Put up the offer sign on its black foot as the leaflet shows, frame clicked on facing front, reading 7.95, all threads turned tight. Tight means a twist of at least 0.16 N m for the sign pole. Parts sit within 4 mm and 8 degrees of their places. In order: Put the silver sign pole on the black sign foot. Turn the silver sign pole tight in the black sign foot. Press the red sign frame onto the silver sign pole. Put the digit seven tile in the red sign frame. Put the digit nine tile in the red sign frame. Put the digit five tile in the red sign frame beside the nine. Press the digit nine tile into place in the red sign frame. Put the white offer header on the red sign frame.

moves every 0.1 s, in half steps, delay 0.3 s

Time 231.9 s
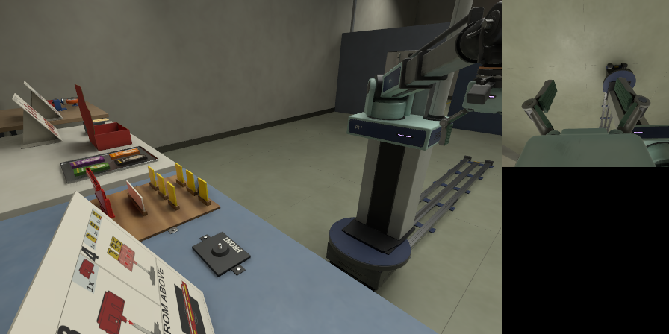C522 R612546374500600500437500577096e618495397

hold
R500494500
R500480500e500480500
R500462500e500462500
R500446500e500446500
R500438500e500438500
R500438500e500438500
R500446500e500446500
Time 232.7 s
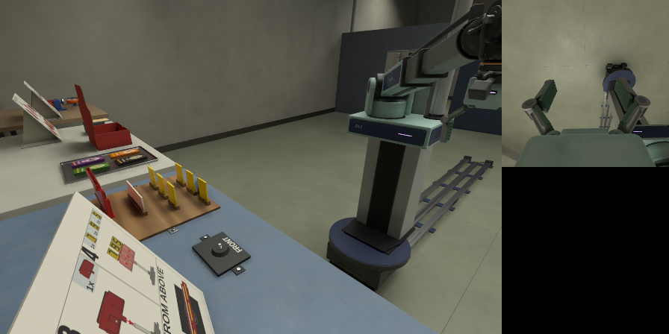C522 R612543374500600500437500577096e617492397

R500464500e502462501
hold
hold
hold
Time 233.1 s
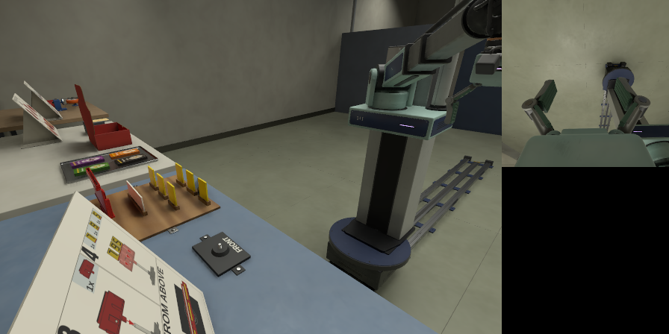C522 R612533374500600500437500577096e617482397

hold
R472506517504512495497
R442516535507524490493
R404528557511538484500
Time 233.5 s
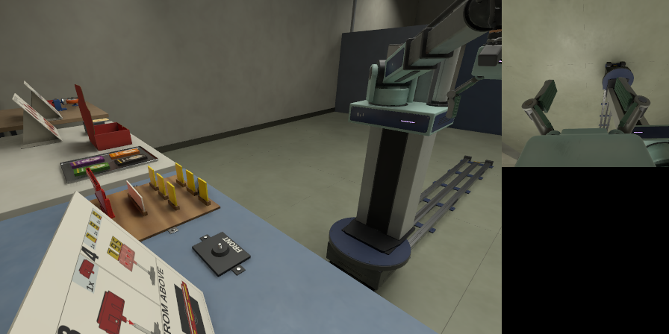C522 R612531374500600500437500577096e618480397

R381534571512548481492
R368538580511554476500
R361540582510556474495
R359540583510556472500
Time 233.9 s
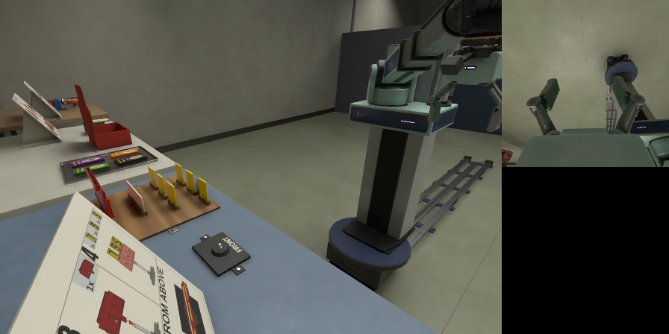C522 R602534380506600503448500585086e609482400

R359540583509556471496
R359540583506558473500
R359540583502558471495
R359540581500558473500
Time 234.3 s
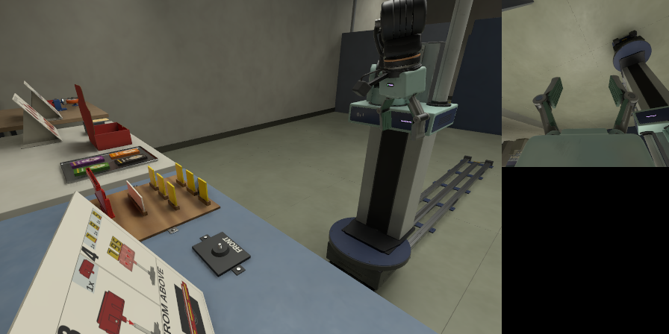C522 R580540393522597505477501597076e582489411

R357540581498556472496
R357540581496556472500
R357540581493558473496
R357540581491558472500
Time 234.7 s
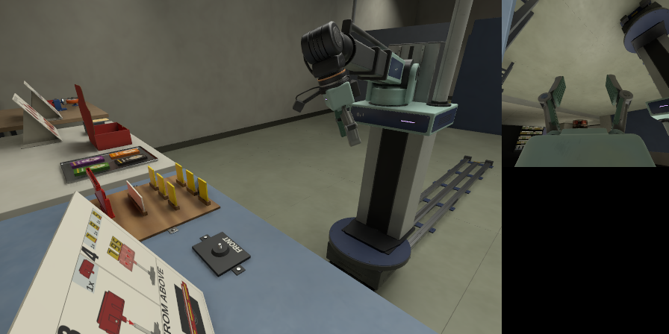C522 R557547407538592496510500599067e554497426

R357540581489558474495
R355540580486558475500
R355540580484556476496
R356542578483556480500
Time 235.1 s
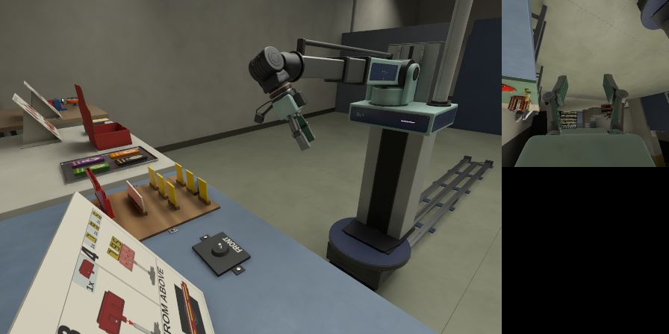C522 R533554420549585478542500591058e528506446

R356544578482554482496
R358548579482552484500
R358552579482550484496
R358556579481546486500
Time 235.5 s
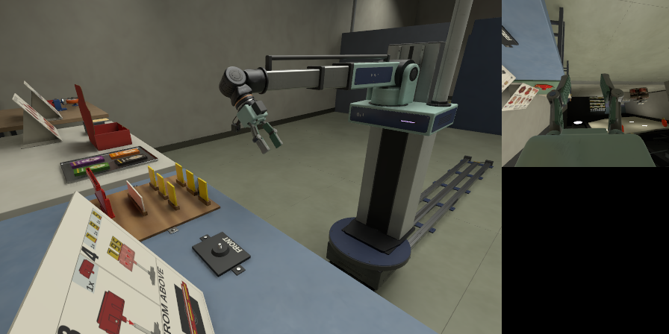C522 R510560433548575455568500573049e507517468

R360560578483542489497
R360564578483538493500
R363570576483536493497
R365574575485534495500
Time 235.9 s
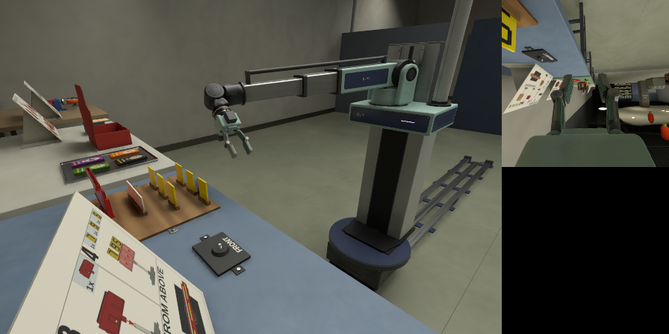C522 R490568445541566437584499554044e490529489

R370576572487530496500
R390568563490524497500
R412556551492518498500
R445536532
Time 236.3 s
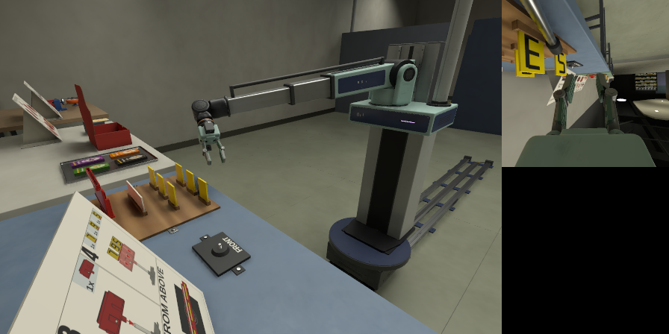C522 R464580459527557422594500533037e474543507

R473518515
hold
hold
hold
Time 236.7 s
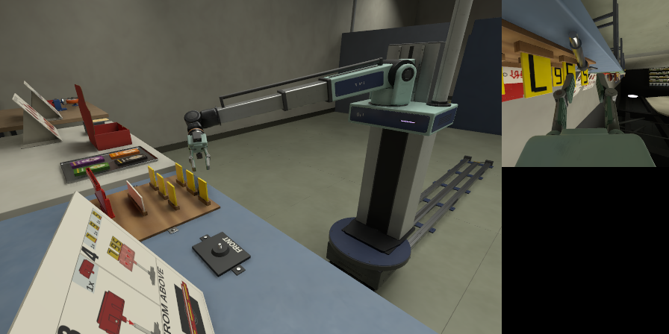C522 R451589467521553418597500525037e464554517

R498520485500496500500
R496540472500492500500
R495556469500492500500
R496556480
R500540492
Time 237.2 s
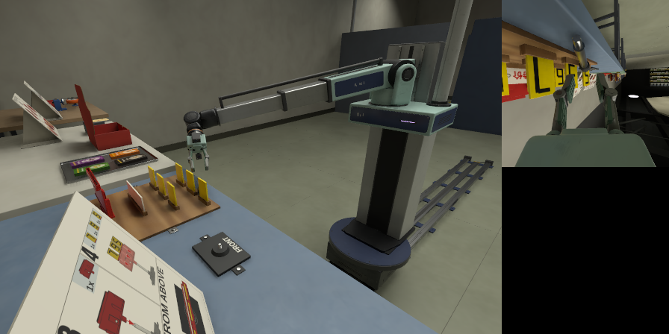C522 R450590467521553418597500524037e462555518

hold
hold
R500502500500500500462
hold
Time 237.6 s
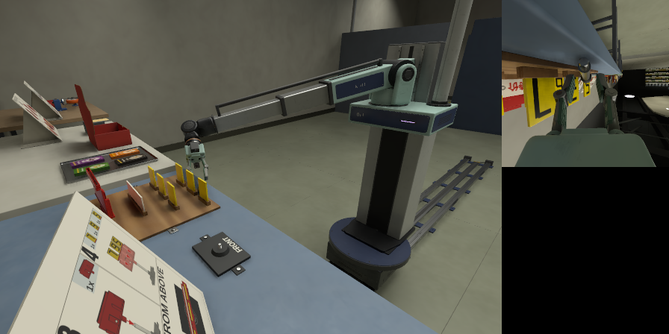C522 R449598463523553418596500528037e460563514

hold
hold
hold
hold
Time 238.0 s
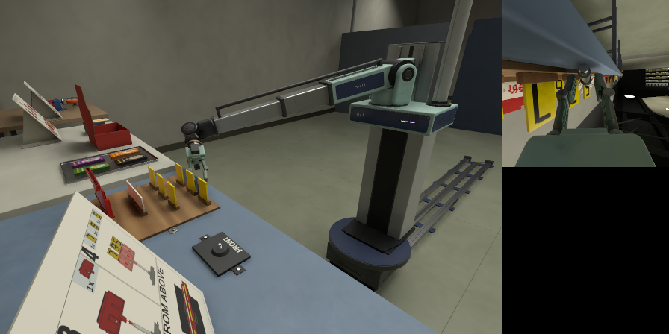C522 R449599463523553418596500528022e460564514

R502470499510488503500
R504440495519474508500
R510414480530458513500
R517408463536446519500
R525422443539440522500
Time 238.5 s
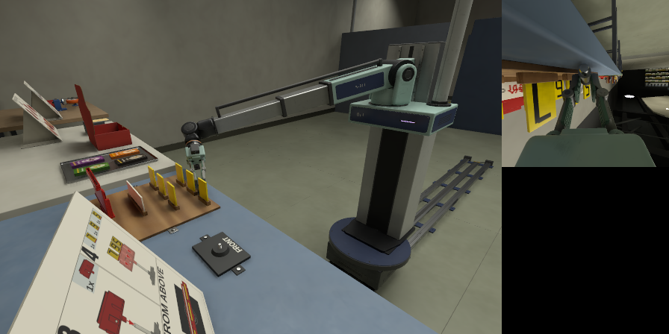C522 R449599463524554419596500529017e460563513

R530436426538436526500
R533452416537436530500
R535460410533436535500
R536462406530436538500
